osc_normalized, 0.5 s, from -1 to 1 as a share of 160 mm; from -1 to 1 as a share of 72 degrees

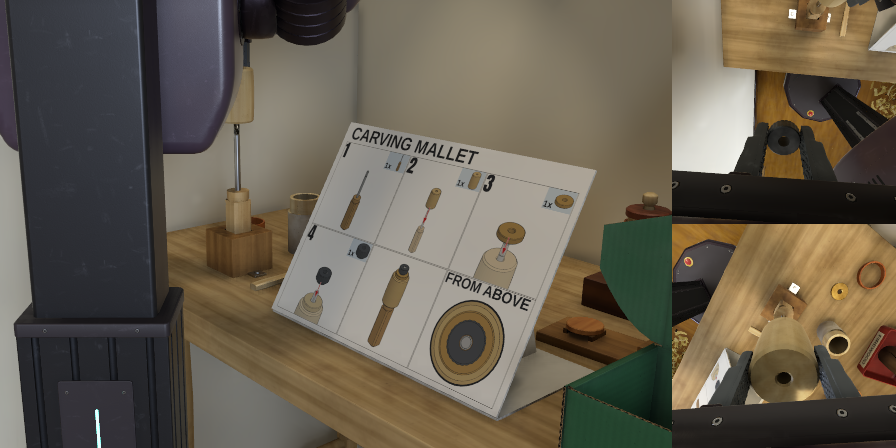R 366 -112 308, 0 0 -100, 97 -24 0, 58. L 305 61 421, 0 0 -100, -78 -62 0, 30. Base. Camera -1010 -226 470, 96 -3 -27, -3 -100 1

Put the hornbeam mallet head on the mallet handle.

[-0.005, -0.005, -0.076, 0.009, -0.003, 0.000, 0.19, 0.000, 0.000, 0.000, 0.000, 0.000, 0.000, 0.63, 0.000, 0.000, 0.000]
